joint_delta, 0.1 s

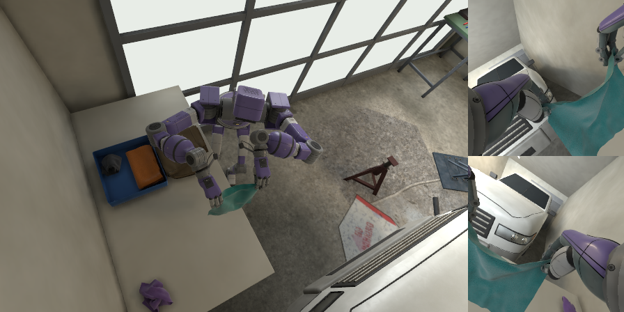R joints 127 53 -68 103 75 -58 30, 608 -137 364, 35 25 -90, 82 38 43, 0, tips 15 44 122, 22 55 125, 4 54 124, -13 51 122. L joints 134 27 -71 120 48 -111 89, 524 43 363, 43 1 -90, -88 -21 -43, 0, tips 16 -45 122, 21 -56 125, 4 -52 123, -13 -50 121. Torso joints 370. Base. Camera 963 -236 1469, -46 14 -87, 2 99 15

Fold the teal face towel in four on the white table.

R500499500499499501500500t502518492i498486494m500496498r500500500 L500501500499500501499500t502483492i499515494m500503498r500500500 B495495516
